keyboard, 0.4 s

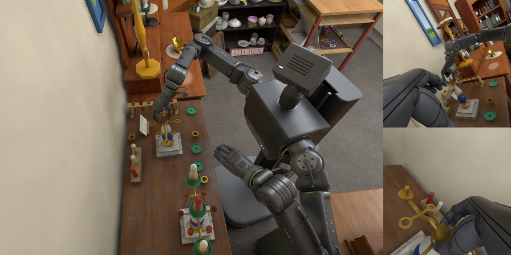R -119 724 560, 11 97 -20, -88 0 -47, 26, tips 13 19 105, 20 57 106, 5 58 106, -9 36 47, -18 35 43. L 129 618 316, -12 88 46, 67 42 -62, 81, tips 13 10 103, 18 -89 104, 3 -90 105, -11 -90 102, -24 -88 86. Base. Camera 951, 0 81 58, 100 0 0

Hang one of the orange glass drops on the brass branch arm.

R> a34 r25 w37 i2 e1 j1 z21 thumb 0 -9 -1 index 0 12 -1 middle 0 10 -1 ring 0 -1 5 little 1 -3 5
